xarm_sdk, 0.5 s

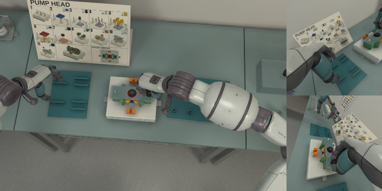R 696 23 139, 0 0 -100, 52 85 0, 17, tips 18 38 153, 34 74 154, 9 78 155. L 679 412 156, -5 -20 -98, -97 24 0, 66, tips 21 -14 154, 34 -101 155, 9 -101 155. Base. Camera 251 21 1437, 32 2 -95, 8 -100 1
right.set_servo_cartesian([695.8, 22.9, 139.1, 179.8, -0.1, 148.7])
right.set_gripper_position(123)
right.move_thumb(18.1, 38.4, 152.7)
right.move_index(33.5, 74.3, 154.0)
right.move_middle(8.8, 77.5, 155.1)
left.set_servo_cartesian([679.3, 411.5, 155.6, 179.8, -12.0, -104.0])
left.set_gripper_position(475)
left.move_thumb(21.2, -14.2, 153.6)
left.move_index(33.8, -101.2, 154.8)
left.move_middle(8.7, -101.0, 154.6)
base.move(0.0, 0.0, 0.0)

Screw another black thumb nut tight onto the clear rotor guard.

right.set_servo_cartesian([697.0, 22.9, 138.3, 180.2, -0.1, 108.5])
right.set_gripper_position(0)
right.move_thumb(27.0, 66.9, 143.0)
right.move_index(31.6, 63.5, 150.0)
right.move_middle(7.6, 60.9, 147.9)
left.set_servo_cartesian([680.1, 411.2, 155.2, 179.7, -12.0, -104.0])
left.set_gripper_position(474)
left.move_thumb(21.3, -14.3, 153.6)
left.move_index(33.8, -101.7, 154.8)
left.move_middle(8.7, -101.2, 154.6)
